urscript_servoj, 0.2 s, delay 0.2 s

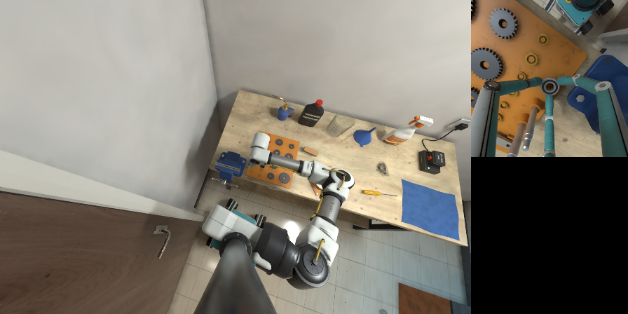R joints 69 15 -95 114 67 -89 -3, 409 93 37, 0 0 -100, -23 97 0, 30, tips 0 -21 199, 19 11 199, -18 10 199. Torso joints 497. Base. Camera 27 22 1096, 32 17 -93, 46 -89 0
servoj([1.2064, 0.2665, -1.6621, 1.9967, 1.1663, -1.5512, -0.0550])
rq_move(212)
set_thumb([0.000, -0.021, 0.199])
set_index([0.019, 0.011, 0.199])
set_middle([-0.018, 0.010, 0.199])
set_torso([0.497])
set_base([0.000, 0.000, 0.0000])

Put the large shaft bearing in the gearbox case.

servoj([1.3356, 0.2822, -1.5408, 2.0854, 1.3501, -1.6514, -0.0150])
rq_move(233)
set_thumb([0.000, -0.009, 0.196])
set_index([0.004, 0.003, 0.194])
set_middle([-0.005, 0.003, 0.194])
set_base([0.000, 0.000, 0.0001])
